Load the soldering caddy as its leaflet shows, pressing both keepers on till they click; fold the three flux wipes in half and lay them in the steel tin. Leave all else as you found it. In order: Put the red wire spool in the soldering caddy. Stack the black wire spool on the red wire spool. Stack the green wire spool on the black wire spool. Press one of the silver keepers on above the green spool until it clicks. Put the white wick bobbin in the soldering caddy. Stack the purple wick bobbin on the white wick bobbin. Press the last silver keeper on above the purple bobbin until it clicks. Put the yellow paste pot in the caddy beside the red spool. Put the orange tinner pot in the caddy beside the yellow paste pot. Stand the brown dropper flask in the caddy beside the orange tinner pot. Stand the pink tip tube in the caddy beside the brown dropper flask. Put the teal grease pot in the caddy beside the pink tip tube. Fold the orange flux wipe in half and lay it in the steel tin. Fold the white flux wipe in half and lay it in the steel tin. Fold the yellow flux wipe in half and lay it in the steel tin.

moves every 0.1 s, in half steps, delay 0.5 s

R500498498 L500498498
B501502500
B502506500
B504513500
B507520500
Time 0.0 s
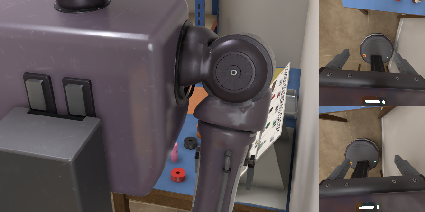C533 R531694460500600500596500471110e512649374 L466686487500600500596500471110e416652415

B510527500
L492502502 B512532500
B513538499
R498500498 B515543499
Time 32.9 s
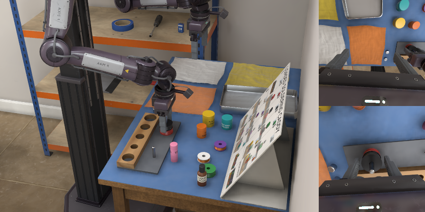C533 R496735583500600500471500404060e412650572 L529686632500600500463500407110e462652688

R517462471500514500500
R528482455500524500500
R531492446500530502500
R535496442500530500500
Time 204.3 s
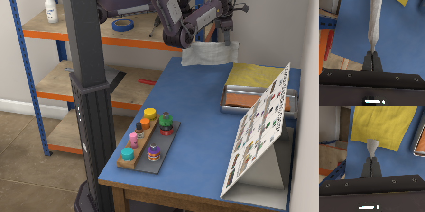C533 R564710695511599500501500400002e509662620 L522709694510599500501500400002e428667698

hold
hold
hold
hold
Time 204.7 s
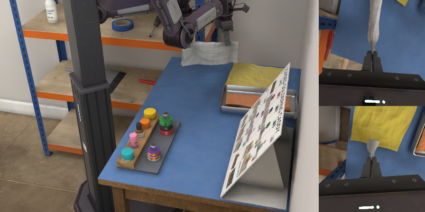C533 R564710695511599500501500400002e509662620 L522710694510599500501500400002e428667698

hold
hold
hold
B500500495
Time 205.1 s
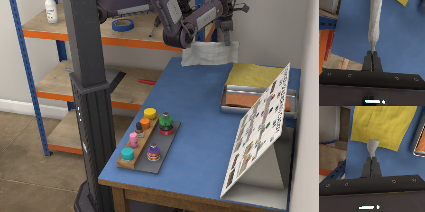C533 R564710695511599500501500400002e509662620 L522710695510599500501500400002e427667698

B500499484
B500498468
B499498454
B499498443
B499497435
B499497431
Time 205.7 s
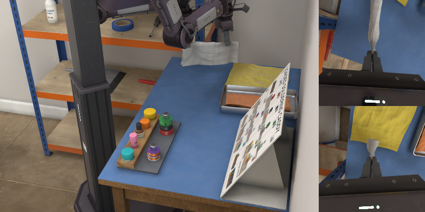C533 R564710695511599500501500400002e509662619 L522710695510599500501500400002e428667698

B499497431
B499497436
B499497444
B499498455
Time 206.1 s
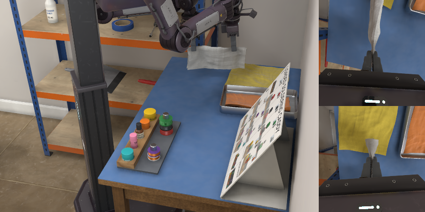C533 R570710678511599498488500401002e505662611 L528710683510599499488500401002e435667699

B500499468
B500499484
hold
hold
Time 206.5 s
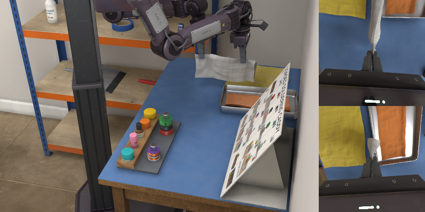C533 R575710651510599496467500405002e498662598 L535710664510599497468500405002e447667699

hold
hold
hold
hold
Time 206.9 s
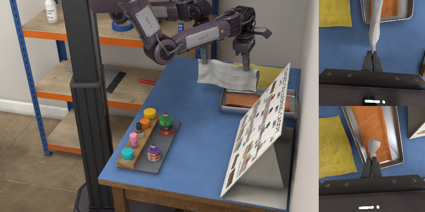C533 R575710637510599495458500409002e493662593 L537710654509599496458500409002e453667698

hold
hold
hold
hold
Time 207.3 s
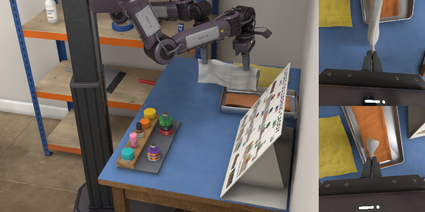C533 R575710637510599495458500409002e493662593 L537710655509599496458500409002e453667698

hold
hold
hold
hold
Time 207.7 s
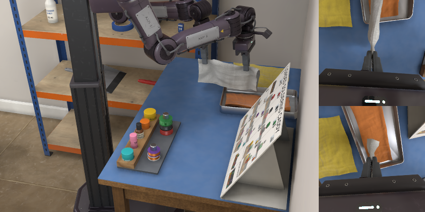C533 R575710637510599495458500409002e493662593 L537710655509599496458500409002e453667698

hold
hold
hold
hold
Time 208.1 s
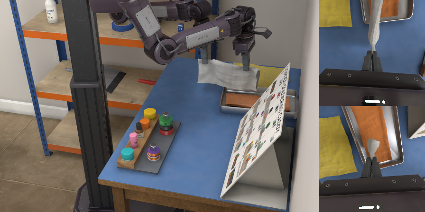C533 R575710637510599495458500409002e493662593 L537710655509599496458500409002e453667698

R502498500 L502498498
R506498500500498500500 L506498498
R512498499 L512500495500498500500
R520500499500496498500 L518500493500496498500
R528498499500494498500 L524500491500494498500
R532498496500494498500 L529498489500494498500
R538498496500494498500 L533498486500492498500
R540500496500492498500 L537498486498492498500
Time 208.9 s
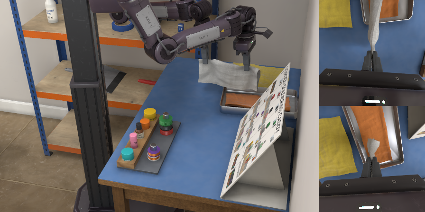C533 R576710637510599495459500409002e494662593 L538710654509599496458500409002e454667698

R540498498500492498500 L537500488498494496500
R538498498500492498500 L535500488500492496500
R538498498500492496500 L535500488500492498500
R540498498500492496500 L537498488500492498500
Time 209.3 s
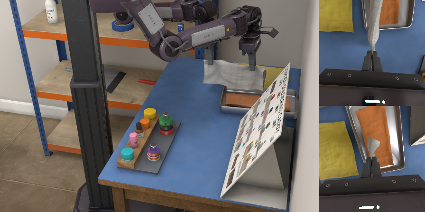C533 R582710637511599495462500408002e498660594 L543710653510599496462500408002e459668697

R540498498500492498500 L537498486500492498500
R540498498500492498500 L537498486498492498500
R538500498500494498500 L533500488498494496500
R534500498500494498500 L532504490500494496500
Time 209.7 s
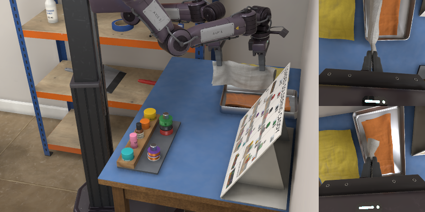C533 R591710636512599496468500405002e505655595 L552710650512599496468500405002e467668695

R526506501500494498500 L524510493500494498500
R518514499500496498500 L516514495
R508518500 L506518498
R500518500 L500518500
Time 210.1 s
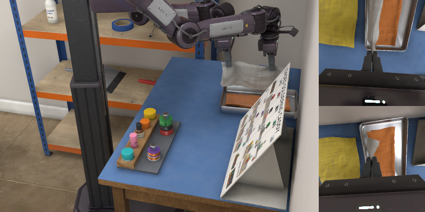C533 R601710636514599496474500404002e513650597 L561710647513599496474500404002e475667692

R496512500 L498514502
R496506500 L498508502
R498502500 L498502500
hold
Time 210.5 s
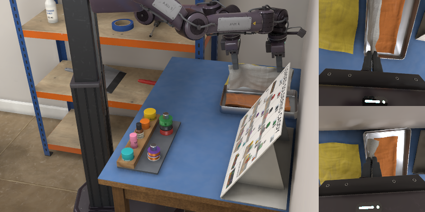C533 R607712636515599497477500403002e519643599 L567712645515599496477500403002e480667692

hold
hold
hold
hold
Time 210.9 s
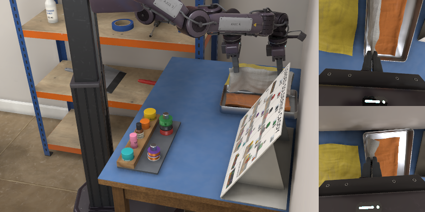C533 R608716636515599497477500403002e520642599 L567716645515599496477500403002e480666693

R494496500
hold
hold
L498500500500498500500
hold
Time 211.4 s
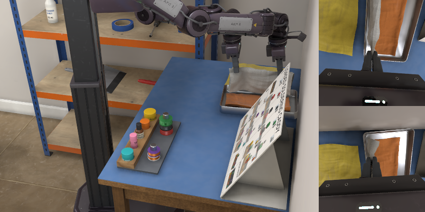C533 R608716636515599497477500403002e520642599 L567716645515599496477500403002e480666693

L498498500
hold
hold
R496500500 L498502500
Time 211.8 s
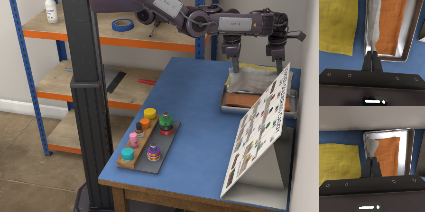C533 R608716636515599497477500403002e520642599 L567716645515599496477500403002e480666693

R496504500 L498504502
R496508502 L498510502
R498512500 L498514502
R498514496 L498516496
R493516488 L496516490
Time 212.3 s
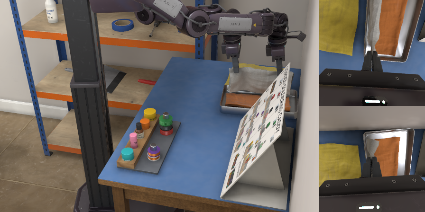C533 R608716636515599497477500403002e520642599 L567716645515599496478500402002e480666693

R491516482 L493516484
R491514478 L493514480
R491512478 L493514478
R491514478 L493514478
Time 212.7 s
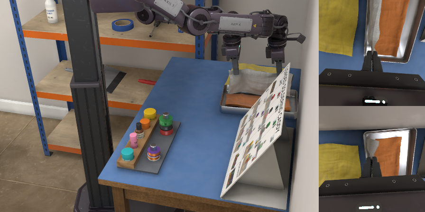C533 R608719637515599497477500403002e520641600 L567719646515599496478500402002e480666693

R491514478 L493514478
R491514478 L493514480
R491514478 L493516480
R491514478 L493516480
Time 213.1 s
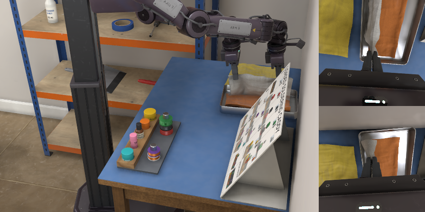C533 R607722633515599497477500403002e520643599 L566723642515599497478500402002e481666693

R493514480 L493514480
R493514480 L493514480
R491516478 L493516480
R491514478 L493516480
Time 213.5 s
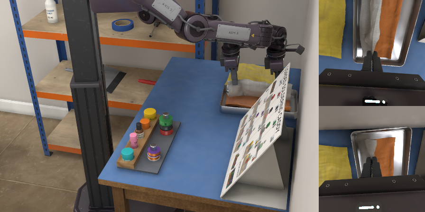C533 R606726629515599497477500403002e518645596 L565726638515599497478500402002e483666692

R491514480 L493516480
R491514480 L493514478
R491514478 L493514480
R493514478 L493514480
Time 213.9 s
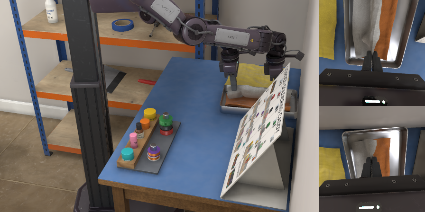C533 R605730624515599497477500403002e517647594 L564730633515599497478500402002e484666691

R493514480 L493514480
R491514480 L493514480
R491512482 L493512482
R493508484 L495510486
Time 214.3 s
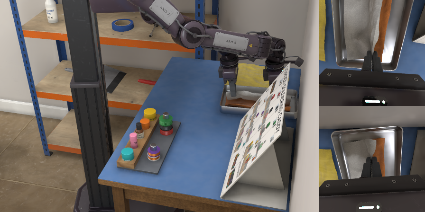C533 R603734620515599497477500403002e515648591 L563734629515599496478500402002e486665689

R495504488 L496508490
R496502494 L496504494
R496500498
L498498500
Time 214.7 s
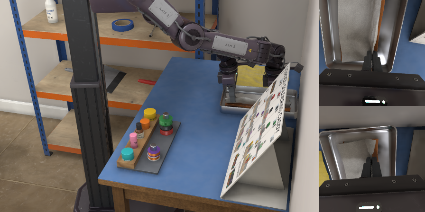C533 R602737615515599497477500403002e515649589 L561737624515599497478500402002e487664687

hold
hold
hold
hold
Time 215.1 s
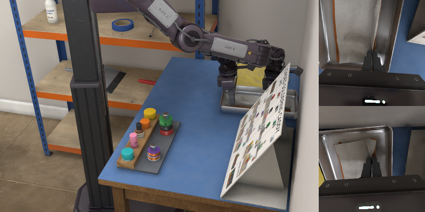C533 R602739613515599497477500403002e514650588 L561739622515599497478500402002e488664685

L498498502
R498496502
hold
hold
R496498500
hold
R496498500500498500512 L498498502500500500512
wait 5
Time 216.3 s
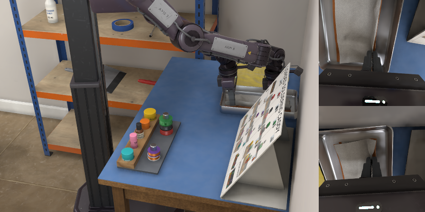C533 R602739613515599497477500403002e514650588 L561739622515599496478500402002e488664685

hold
hold
R496496498 L496498498
R496494494 L496496494
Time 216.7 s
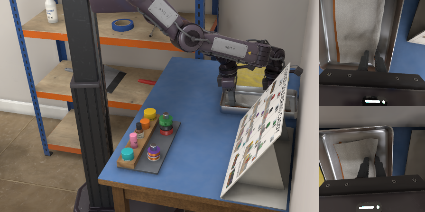C533 R602739613515599497478500402014e514650588 L561739622515599496478500402014e488664685

R494488490 L495490488
R493484486 L495484486
R493480486 L495480488
R496476490 L496478492
R496474496 L496474496
R496472500 L496472500
R498472502e504496496 L498474504
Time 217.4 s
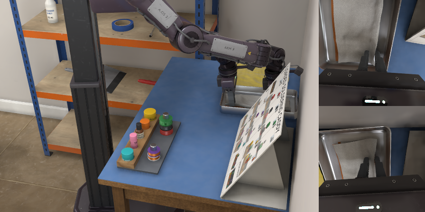C533 R602738612515599497478500402014e513651587 L561738621515599496478500402014e488664684

R498474504498502500503e506496498 L500474508500500500503
R500474508e506496502 L500476510
R499478514500500500509e506494506 L501478512500500500509
R501478516 L503478516
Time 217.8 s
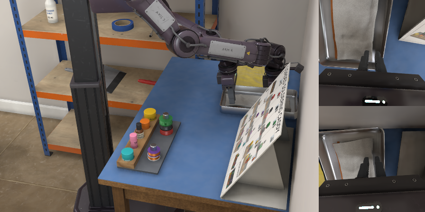C533 R601733610515599497478501402014e510653584 L560733619515599496478500402014e488664684

R501478518500500500505 L503480518500500500509
R503480518 L503482518
R503482518 L501482518
R501486514 L501488512
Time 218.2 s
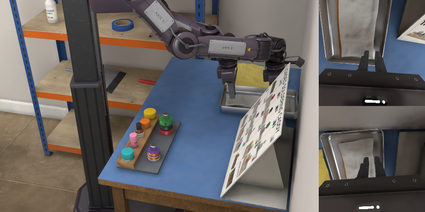C533 R601728610515599496478500403014e510654584 L560728620515599496478500402014e487664685

R498490508 L500492508
hold
hold
R498498500
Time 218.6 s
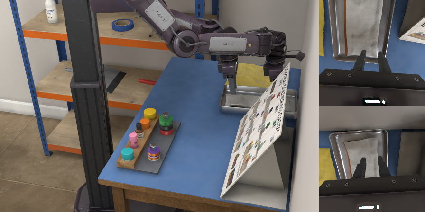C533 R602724614515599496478500403028e511653585 L561724623515599496478500402029e486665686

hold
B500500501
B501503509
B503507524
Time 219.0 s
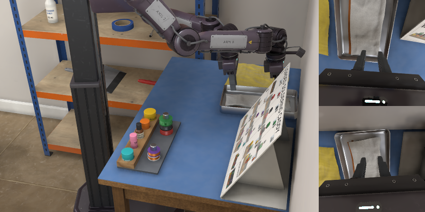C533 R602722616515599496478500403028e511652586 L562722625515599496478500402029e485665687

B506512540
B508516553
B509519563
B509520567
B509519566
B508517560
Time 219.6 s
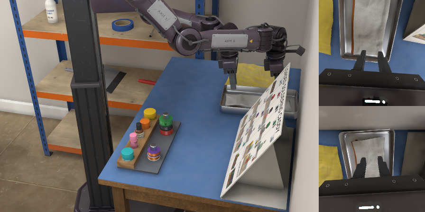C533 R603722621515599497481500402028e513652590 L562722629515599497481500402029e484665690

B506515551
B505511538
B503506523
hold
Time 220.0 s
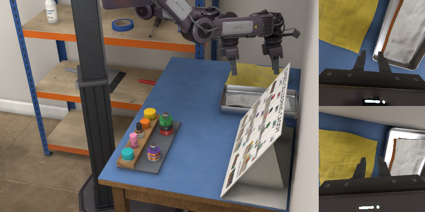C533 R608722659515599500499500400028e525652611 L566722659515599500499500400029e478665704

L500498494502500500500
hold
hold
hold
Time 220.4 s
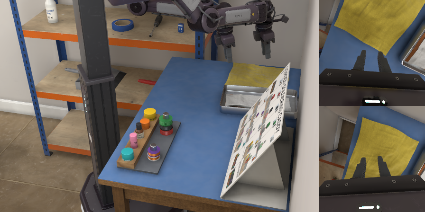C533 R605722691515599502515500401028e531652630 L564722685515599502515499401029e470665714

L498500504
hold
hold
hold
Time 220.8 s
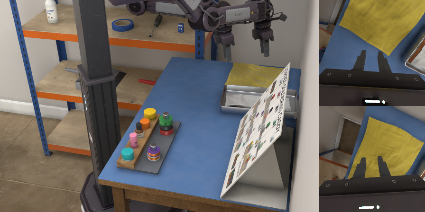C533 R605722693515599502516500401028e532652631 L564722686515599503516500401029e470665715

hold
R498500500 L498502500
R498512500e504510504 L498514500e504514498
R498530500e504528504 L498530500e504532498
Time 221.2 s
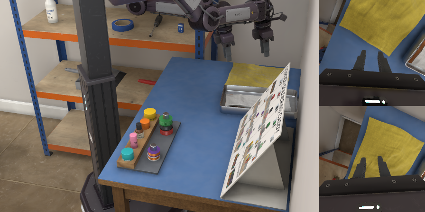C533 R605722693515599502516500401028e532652631 L564722686515599503517500401029e470665715

R496542498e504538504 L498540500e504542498
R498542500e504538504 L498542500e504540500
R498536500e504536504 L498538500e504540500
R496522500e504528504 L498524500e504530498
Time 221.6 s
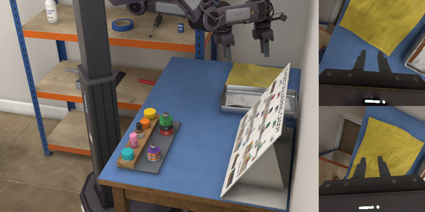C533 R605722693515599502516500401028e532652631 L564722686515599503517500401029e470665715

R498506498
L498498500
hold
hold
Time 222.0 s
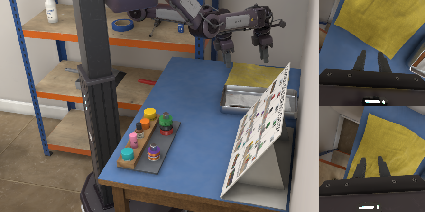C533 R605731693515599502516500401028e532660631 L564731686515599503517500401029e470673715

hold
R500498496500504500500 L500500500500504500500
R502500492500508502504 L502500502500508502504
R505500484500512504500 L508500504500512504500
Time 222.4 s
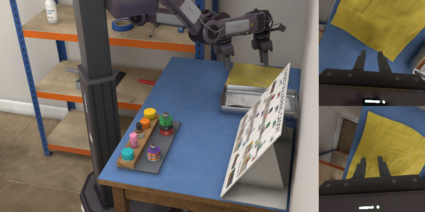C533 R605734693515599502516500401028e532664631 L564734686515599503517500401029e470677715

R507500478500516506506 L510500504500516506506
R509500476500518506500 L510500504500518506500
R509500478500518504500 L510500504500518506500
R505498486500512502500 L506500502500512502500e524492501
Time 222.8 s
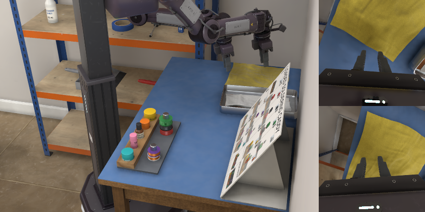C533 R606734693515599502514500401028e532664631 L564734686515599502514500401029e470677715

L500498500500504500500
R496498500500500500500 L498498502e517492511
Le521490513
Le521492511
